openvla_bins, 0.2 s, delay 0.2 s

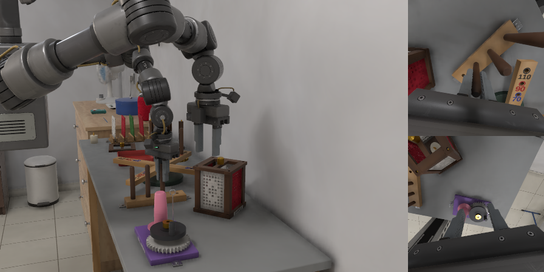R 9 35 1136, 0 97 22, 73 16 -67, 48. L -137 135 1430, 0 97 23, -80 -14 58, 15. Base. Camera 541, 0 -97 -23

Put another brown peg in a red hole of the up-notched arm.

128 128 128 128 128 128 112 127 113 125 128 128 128 0 128 128 128
